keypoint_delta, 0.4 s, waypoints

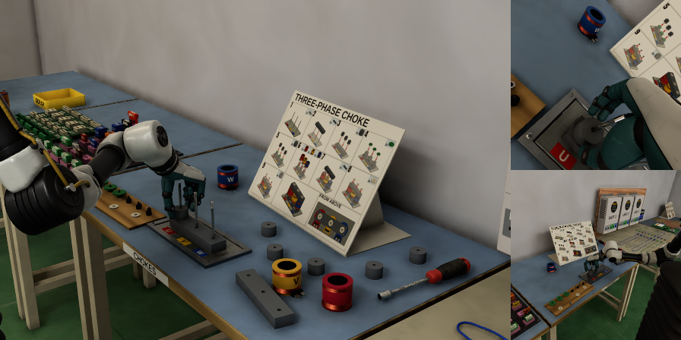R -173 613 1381, -2 100 3, 62 -1 78, 40, tips 15 19 124, 23 74 126, 6 74 125, -10 40 62, -21 39 58. Base. Camera 663, 0 35 94, 100 1 0

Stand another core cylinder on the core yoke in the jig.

R500492500495501494505501507t500496500i500505500m500505500r500500504l500500501 B500500500
